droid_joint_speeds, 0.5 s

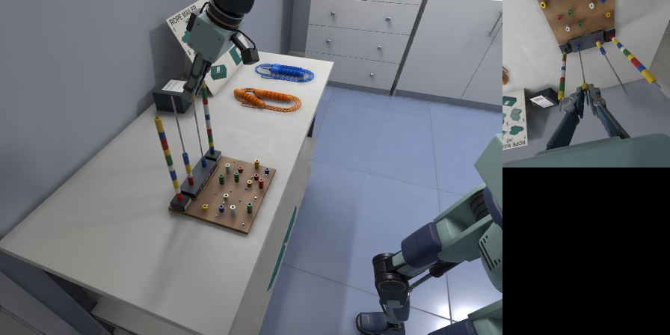R joints -2 41 -31 88 43 31 -36, 684 -209 1046, 48 -12 -87, 24 97 0, 11. Torso joints 421. Camera 482 362 1379, 9 -71 -70, -99 -11 -1

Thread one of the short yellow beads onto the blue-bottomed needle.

[0.26, 0.29, 0.39, 0.06, 0.31, -0.43, -0.39, 0.94, -0.001]
